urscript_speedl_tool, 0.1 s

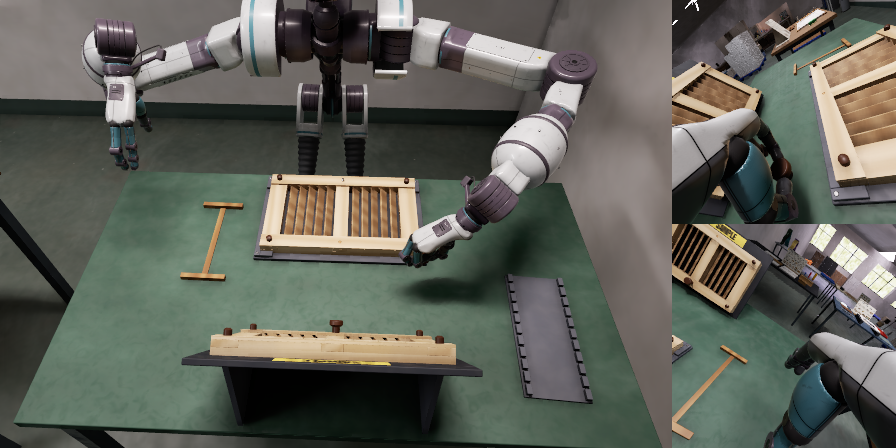R -501 776 921, 0 100 0, -4 0 -100, 119, tips 21 -14 152, 30 130 154, 6 130 155. L 220 975 695, -5 100 -2, 95 5 31, 13, tips 24 -34 133, 26 -80 135, 9 -55 80. Base. Camera 1055, 0 76 65, 100 0 0

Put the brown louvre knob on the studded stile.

speedl(in_tool([0.000, 0.000, 0.000, 0.00, 0.00, 0.00]), a=5) # right
rq_move(0) # right
set_thumb([0.000, 0.000, 0.000]) # right
set_index([0.000, 0.000, 0.000]) # right
set_middle([0.000, 0.000, 0.000]) # right
speedl(in_tool([-0.002, -0.001, -0.045, 0.00, 0.00, 0.00]), a=5) # left
rq_move(255) # left
set_thumb([0.000, 0.000, 0.000]) # left
set_index([0.000, 0.000, 0.000]) # left
set_middle([0.000, 0.000, 0.000]) # left
set_base([0.000, 0.000, 0.00])
